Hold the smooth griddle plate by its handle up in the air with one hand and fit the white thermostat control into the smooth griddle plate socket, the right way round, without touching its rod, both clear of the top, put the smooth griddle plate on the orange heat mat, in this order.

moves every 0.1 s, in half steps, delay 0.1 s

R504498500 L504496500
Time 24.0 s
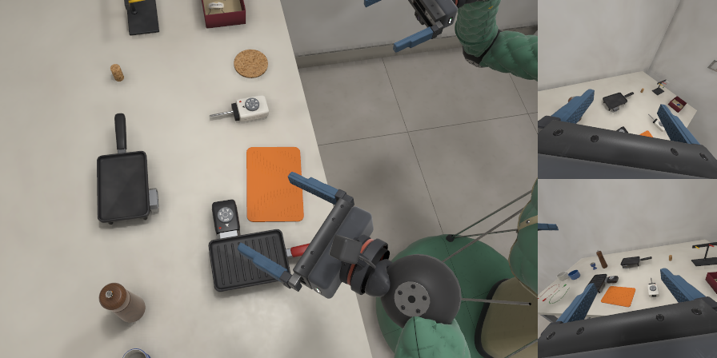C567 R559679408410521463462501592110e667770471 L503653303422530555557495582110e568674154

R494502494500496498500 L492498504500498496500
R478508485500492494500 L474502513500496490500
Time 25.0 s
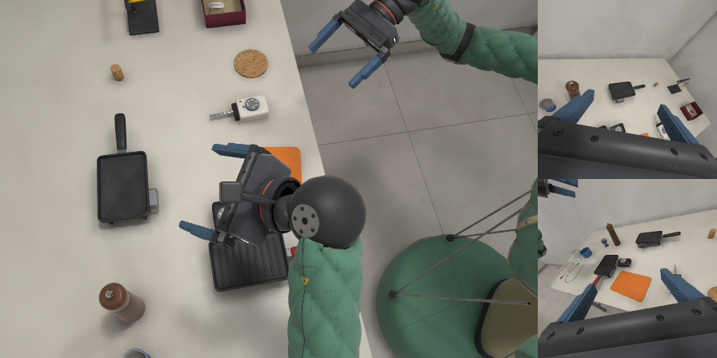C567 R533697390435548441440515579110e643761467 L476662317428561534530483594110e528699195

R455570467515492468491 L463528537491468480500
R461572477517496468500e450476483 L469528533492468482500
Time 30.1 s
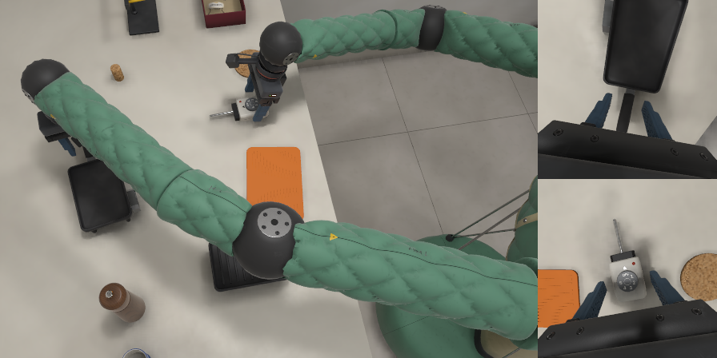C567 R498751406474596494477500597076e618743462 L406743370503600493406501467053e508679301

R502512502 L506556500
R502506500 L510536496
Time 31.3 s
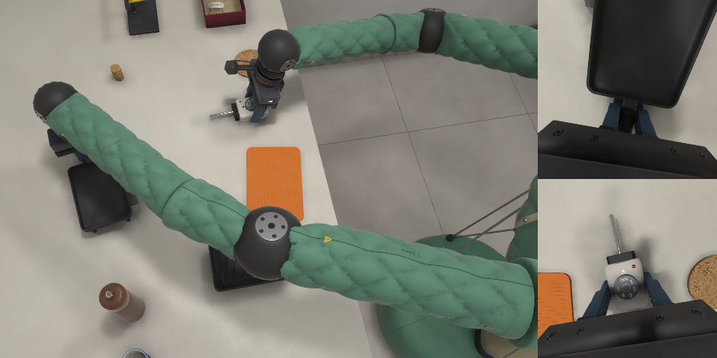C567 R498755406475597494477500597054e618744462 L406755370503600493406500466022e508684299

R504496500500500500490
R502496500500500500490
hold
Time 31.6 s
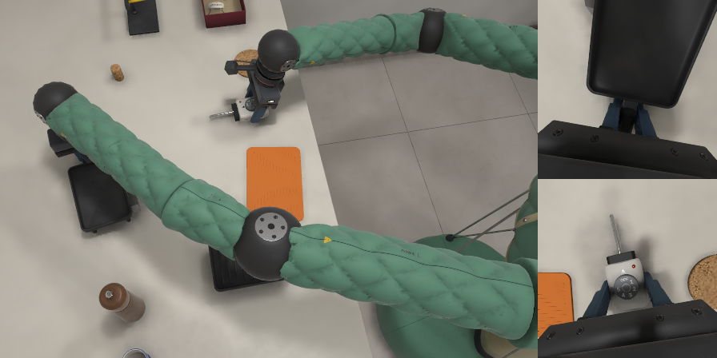C567 R498755406475597494477500597054e618744462 L406755370503600493406500466022e508684299

L506494498
hold
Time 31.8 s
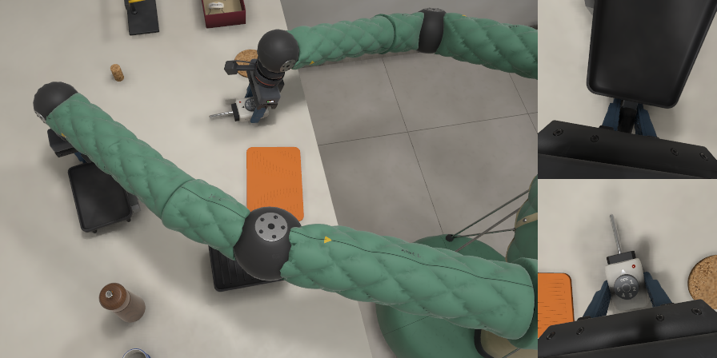C567 R498755406475597494477500597054e618744462 L406755370503600493406500465022e508684299

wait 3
R504488502 L512490498498502500500
R504480502 L518484496494502498500
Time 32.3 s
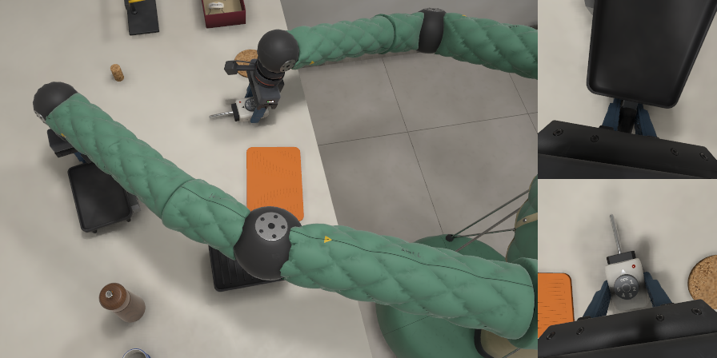C567 R498755406475597494477500597054e618744462 L406755370503600493406500465022e508684299

R504468500 L522478495490500496500
R506460498500498500500 L526474495486498494500
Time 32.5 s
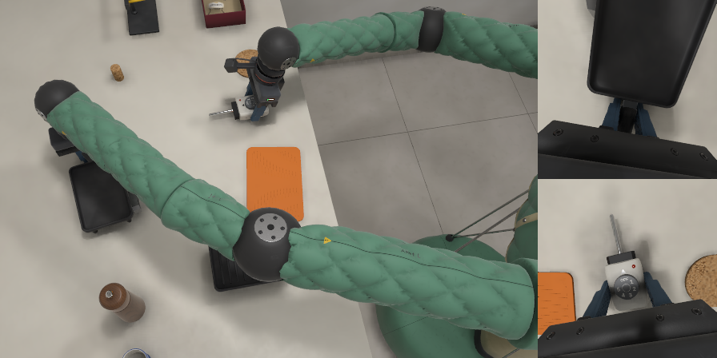C567 R498752406475597494477500597054e618742462 L407754370504599489406500466022e508683299

R516452496500494500500e490490498 L532468495480498493500
R528446493500488502500 L540460495476500493500
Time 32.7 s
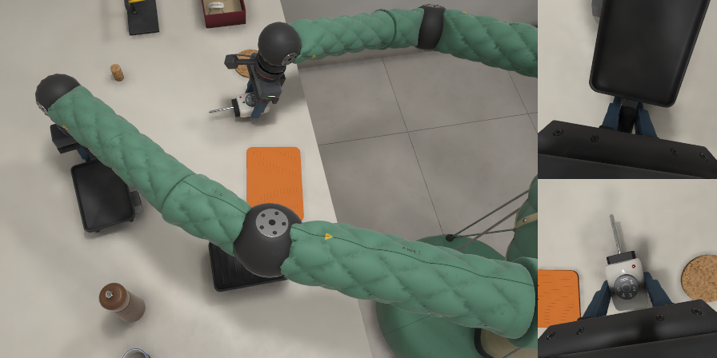C567 R499747405475597493475500597054e617741463 L410751369507598483406500466023e509681302

R540444489500482500500e504478518 L548454495470500491500
R550448487500476500500e511456536 L552448491466498487500
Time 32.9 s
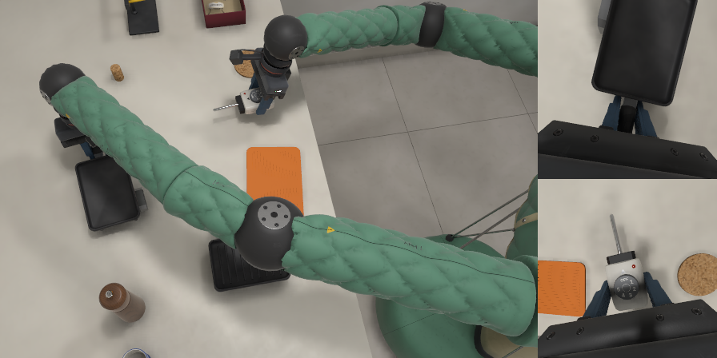C567 R503741404475596492468500595054e618738465 L414747369510596473406500466023e509679304

R556456487498474500500e517462536 L556446493466498487500
R558460487498474498500e517478528 L560446494466498487500
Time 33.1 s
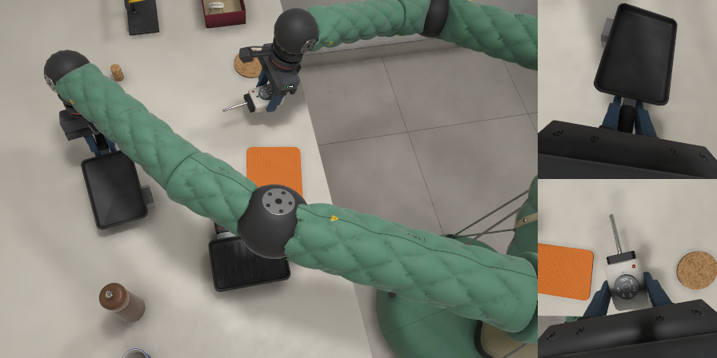C567 R509737403476596489459500591054e620733470 L419742368514591461406500466022e510677307

R558470483500474498500e519468534 L572446494470490489500e517496554
R558478482500474500500e523466535 L588450504480482493500e504484512
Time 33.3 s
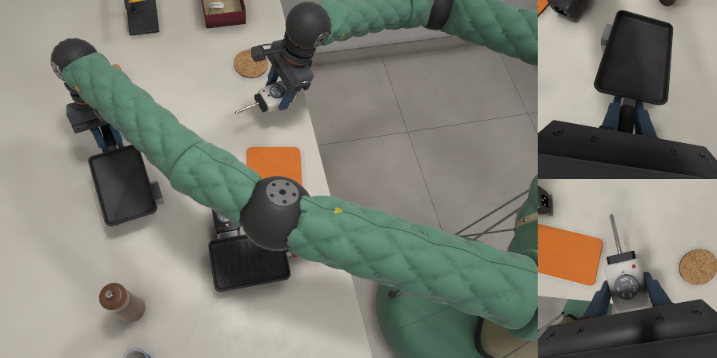C567 R515734401477597487450500587054e622730474 L427737368519586452407500463022e511674308

R560484482498472500500 L598454501488478494500e496476488
R560492482498472500500 L604466505494474494500e497474480
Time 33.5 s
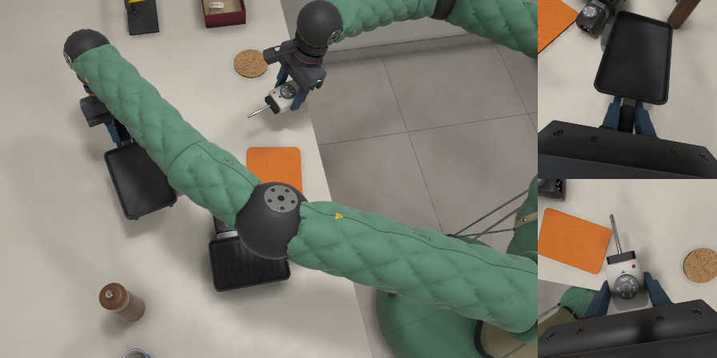C567 R521732399478596484441500581054e626727477 L437732368524583451411499455022e509668300

R558496485500474498500 L604474507496472496500e500466482
R554498485500474498500 L604482507496472496500e500472484
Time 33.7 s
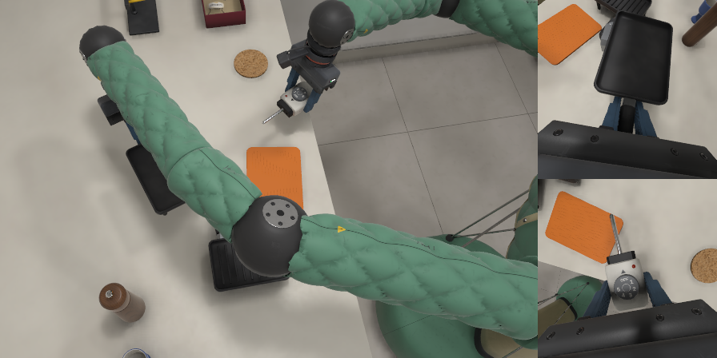C567 R527732397480596482434500575054e629728479 L449730369530583453417499445022e508662294

R543500479500476500500 L604490509496472496500e498492482
R529498473500482500500 L600498509496472496500e497504480
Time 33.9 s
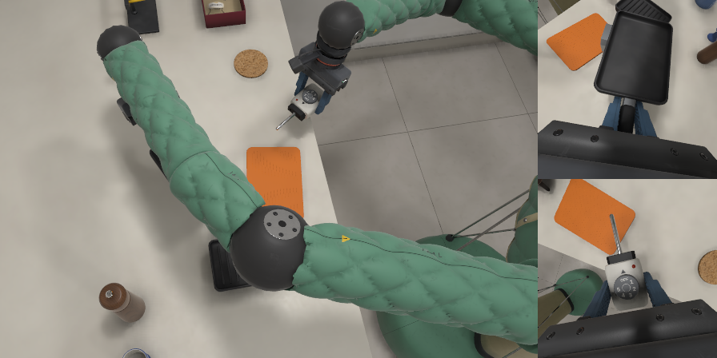C567 R531732396482596481428500570054e630728480 L457729370534583455421499438022e508659291

R507498468500488498500 L590500508498474496500e496508486
R489498468 L576500506498478496500e498512490
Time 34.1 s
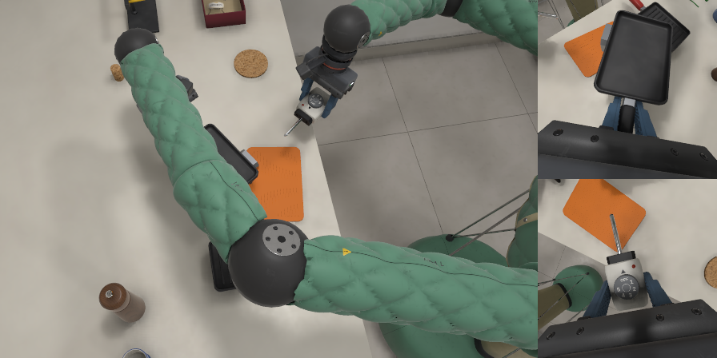C567 R533732392483597480424500564054e629728479 L470730371540582460430499428022e507657282

R485498476 L556500505498486496500e498516502
R490496484 L538498503498492498500
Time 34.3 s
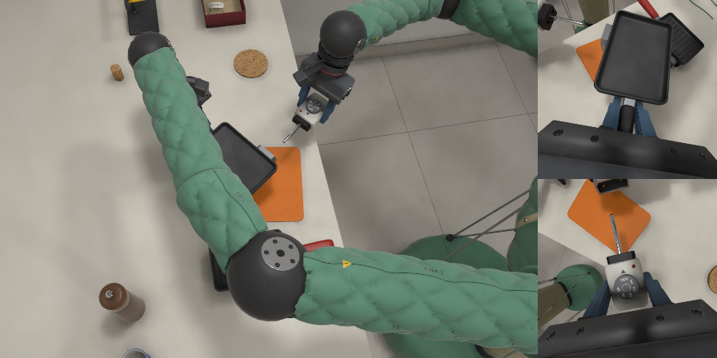C567 R531732389484597480423501564054e626729477 L476731371543582463435500424022e507657279

L520494503498496498500
L510492504
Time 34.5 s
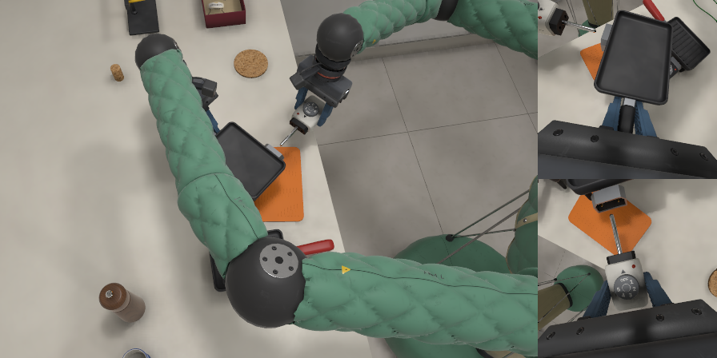C567 R530732388484597480423501564054e625728476 L478731371543582463436499423022e507657278

hold
hold
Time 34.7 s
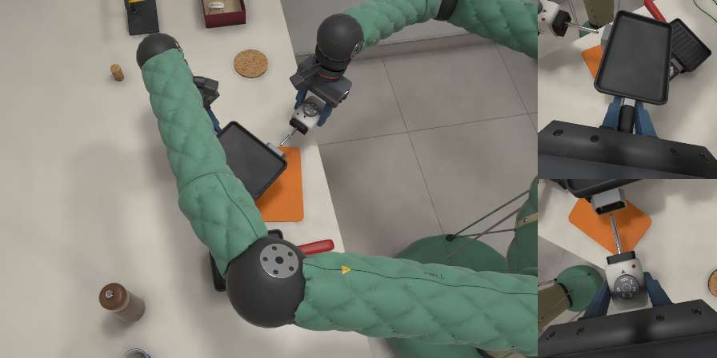C567 R530732388484597480423501564054e625728476 L478731372544582463436500423022e507657278

hold
L502494498498498496500
R502496500
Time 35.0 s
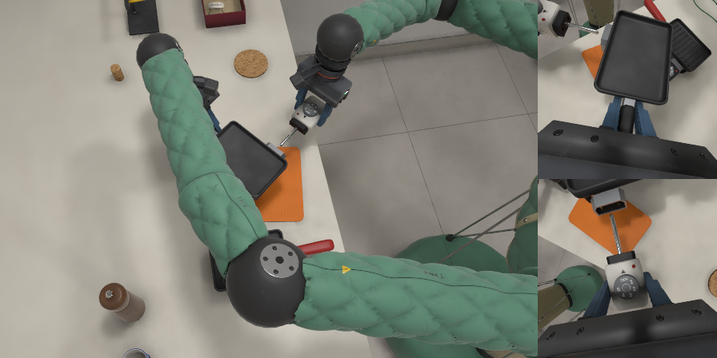C567 R530732388484597480423501564054e625728476 L478731372544582463436500423022e507658278

hold
hold
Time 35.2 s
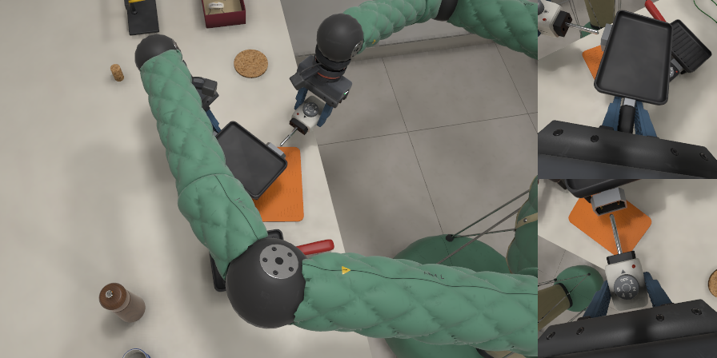C567 R530732388484597480423501564054e625728476 L478731371545582464437500423022e507658278

R504496502
hold
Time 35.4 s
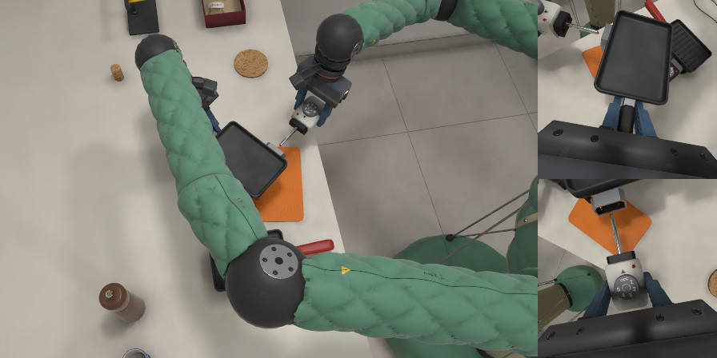C567 R530732388484597480423501564054e625728476 L478731371545582464437500423022e507658278

hold
R500498494500500502500
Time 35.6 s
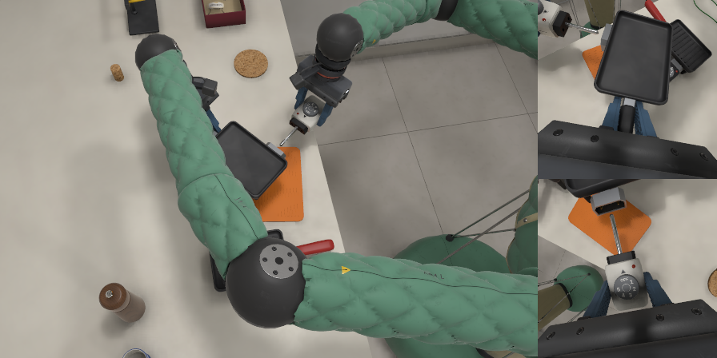C567 R530732388484597480423501564054e625728476 L478731371545582464437500423022e507658278

R496500490500500504500
R494502488500500504500
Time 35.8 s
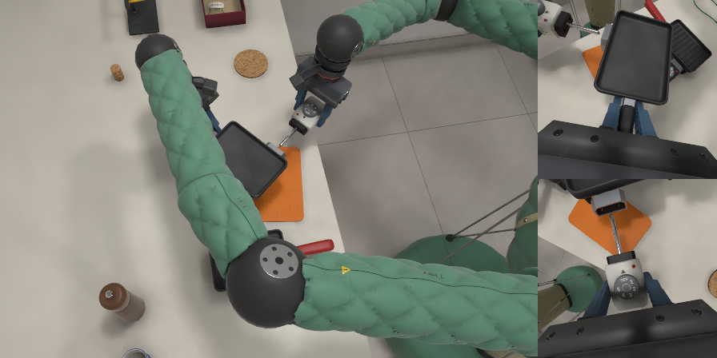C567 R530733387483596480423500564054e625729476 L478731371545582464437500423022e507658278

R494502488500500504500
R494500488
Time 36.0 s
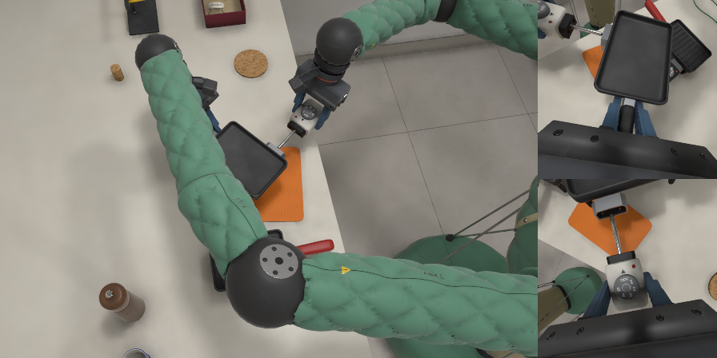C567 R529733386481596480423499564054e624729475 L478731371545582464437500423022e507658278

R494496490
R496494490
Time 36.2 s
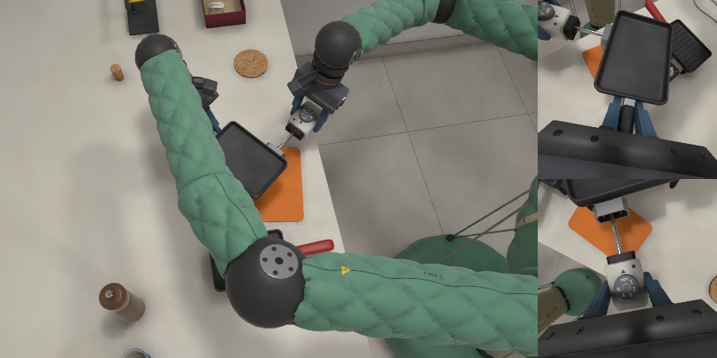C567 R528733385481596480423498564054e623729474 L478731371545582464437500423022e507658278

R496496490
R494496490
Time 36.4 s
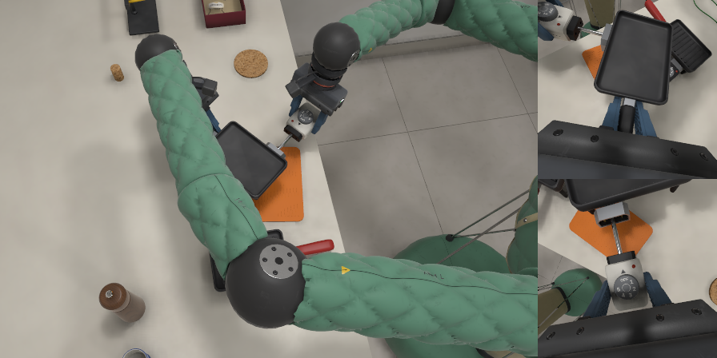C567 R527733384481596480423498564054e622729474 L478731371545582464437500423022e507658278

R494496490
R494494488
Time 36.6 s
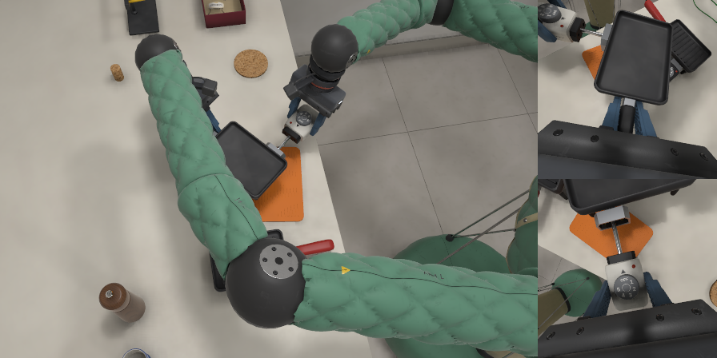C567 R526733383481596480424498564054e620729473 L478731371545582463436500423022e507658278

R494494488 L504494502498500498500
hold
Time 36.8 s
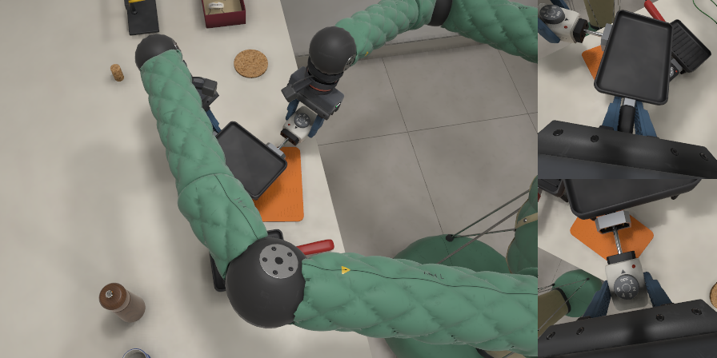C567 R525733381481596480424498565054e619728472 L478731371545581463436500423022e507658279

hold
R502496500
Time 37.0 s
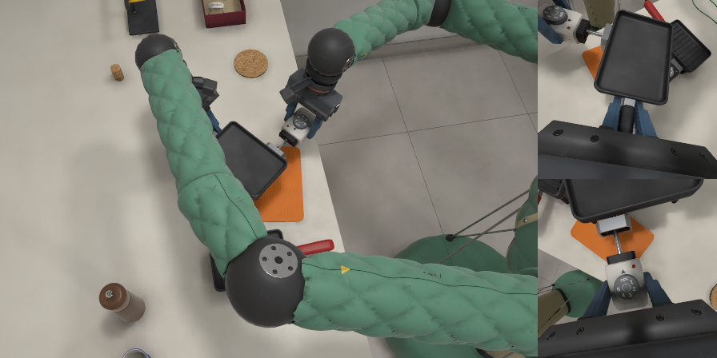C567 R524733381481596480424498565054e619728472 L478731371545581463436500423022e507658279

hold
hold
hold
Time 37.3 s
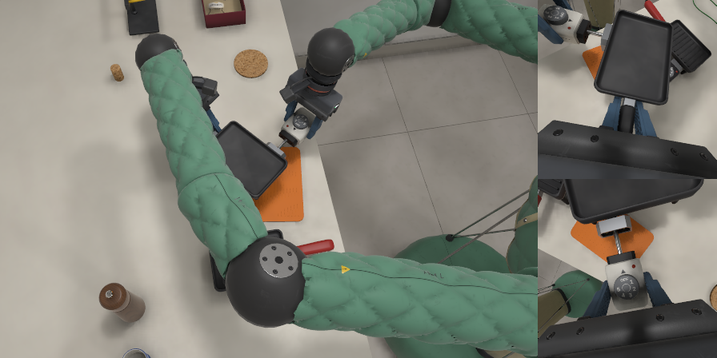C567 R524733381481596480424498564054e619729471 L478731371545582463436500423022e507658279

R498496492
R492496482500502500500
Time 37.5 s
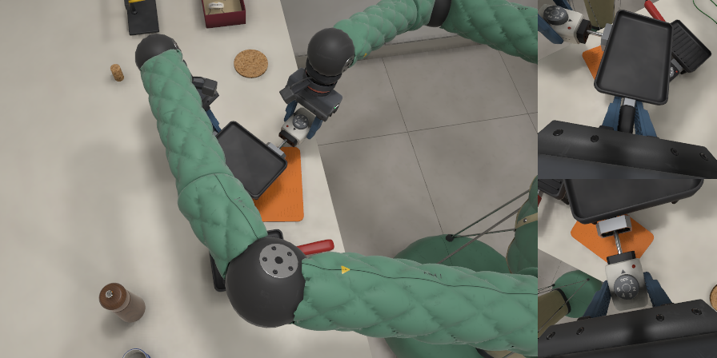C567 R524733381481596480424498564054e619729471 L478731371545581463436500423022e507658279

R489494478500504502500
R489494478500504502500
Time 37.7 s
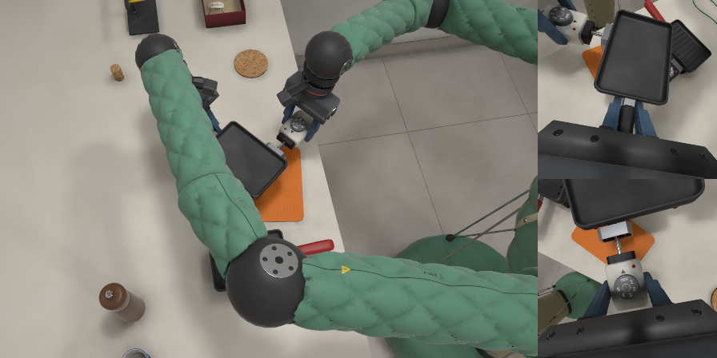C567 R522733378481596481425498566054e616728469 L478731371544582462435500424022e507658279

R491496470500512504500 L506492504
R493498460500522504500
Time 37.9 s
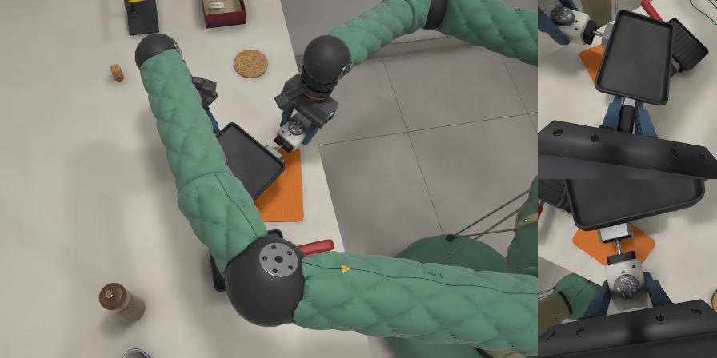C567 R521733375480596482427497568054e614728468 L477731371544582462434500424023e507658279

R491498456498528504500
R489496456498530504500
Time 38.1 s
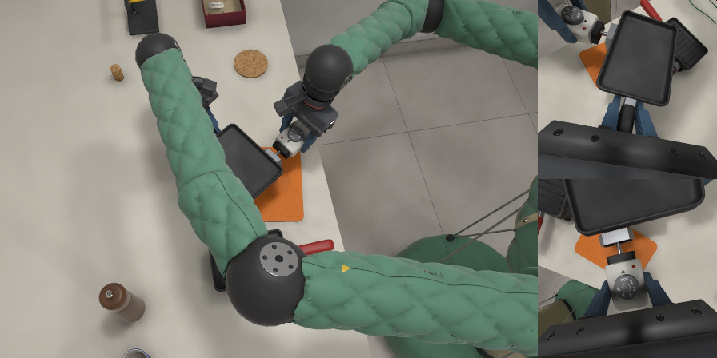C567 R521733371477596484434497575054e611729465 L477731371543582462434500425025e507657279

R485496460498530506500
R483496462498530508500
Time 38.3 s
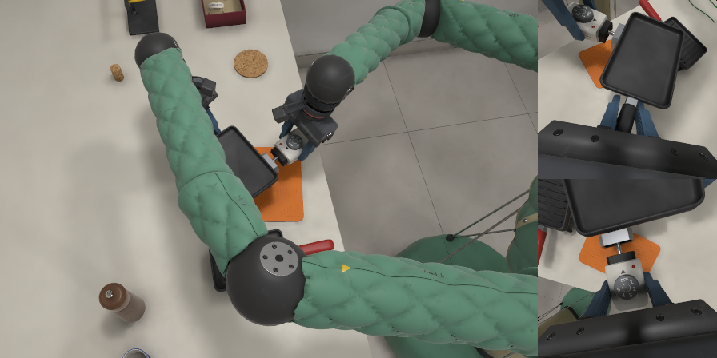C567 R520733366475596486441496580054e609729462 L477731371542582461433500426027e507657279

R483496472504526512500
R486496482510522516500
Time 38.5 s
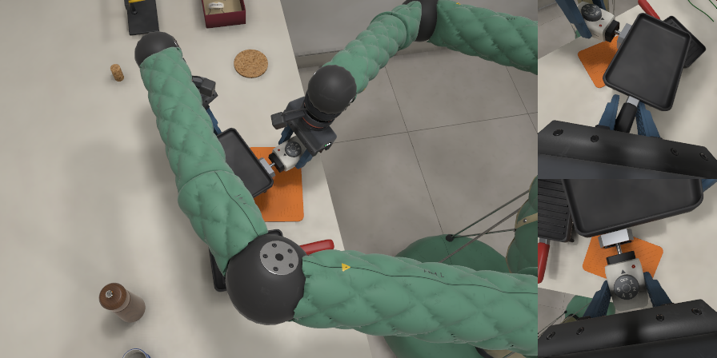C567 R519734363471595490447493585054e606729459 L476731371542582461432499426030e507657280

R488496492500514506500
R488496496484508494500
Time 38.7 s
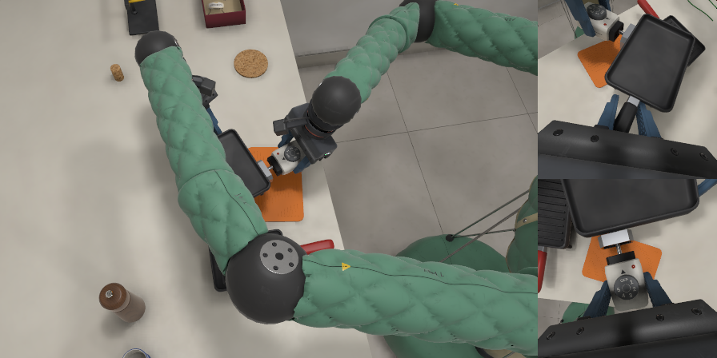C567 R518733361469595492450491586054e605729458 L477730371542582461432499427031e507657280

R490496498476508491500e506536484
R490498498480508493500
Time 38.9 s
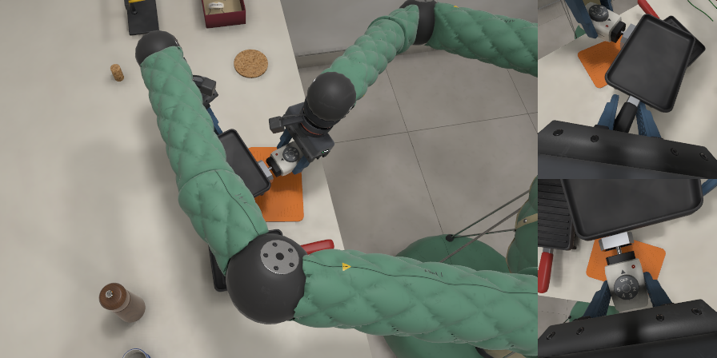C567 R518733361475595484450501586054e606732457 L477730371542582461432499426030e507657280

R488496498498508502500
R488494498512508512500
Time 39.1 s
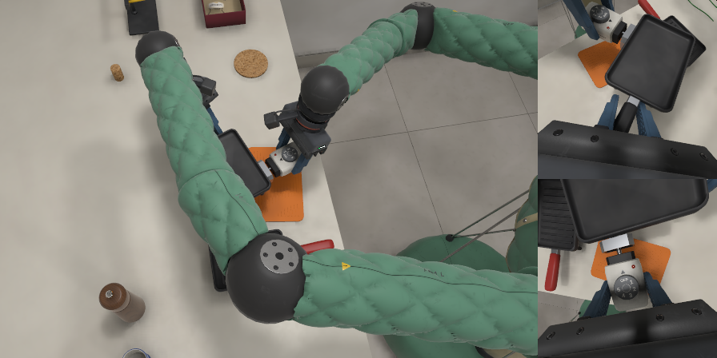C567 R517734361476595482450504586054e606733456 L477731371542582461432500427031e507657280

R492494500512508512500
hold
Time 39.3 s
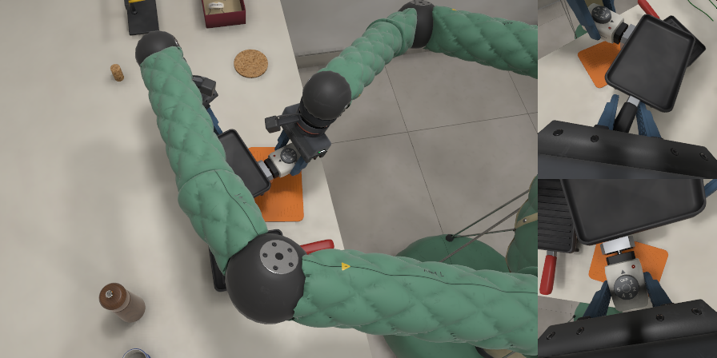C567 R517734360472595487450497587054e605731456 L477730371542582461432500427031e507657280

hold
hold
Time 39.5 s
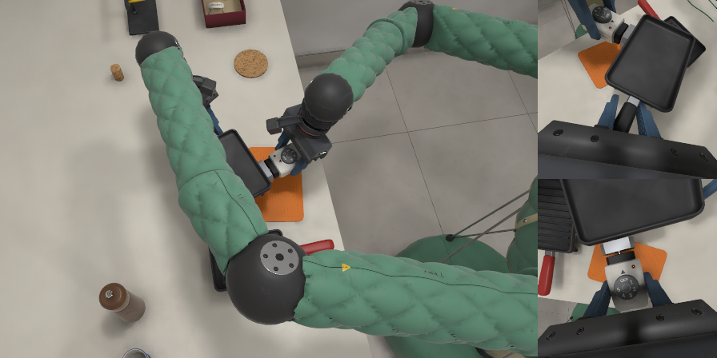C567 R517733360472595488450497587054e605731456 L477730371542582461432500426031e507657280

R486496500496510504500
R480496497496512502500
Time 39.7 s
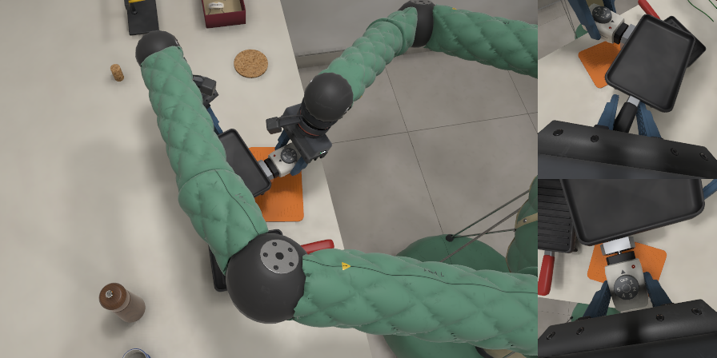C567 R516734360472595487451498587054e605731456 L477730371542582461432499427031e507657280

R480496495
R480496495498510504500
